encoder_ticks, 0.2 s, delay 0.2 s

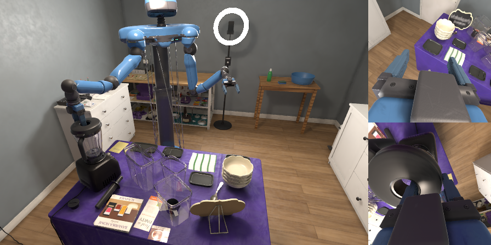R joints 40 64 48 0 -112 11, 577 -635 427, 0 -1 -100, -78 -63 1, 59. L joints 60 -1 133 54 -94 -43, 421 444 413, 87 -11 -48, -12 -99 0, 94. Torso joints 792. Base. Camera 1757 -350 1017, -83 25 -50, 30 95 -2
2504,2772,2595,2043,778,2174,59,2727,2040,3565,2660,979,1562,94,792,0,0,2048

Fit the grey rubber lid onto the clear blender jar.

2509,2774,2590,2044,781,2169,46,2727,2039,3564,2660,980,1561,94,792,0,0,2048
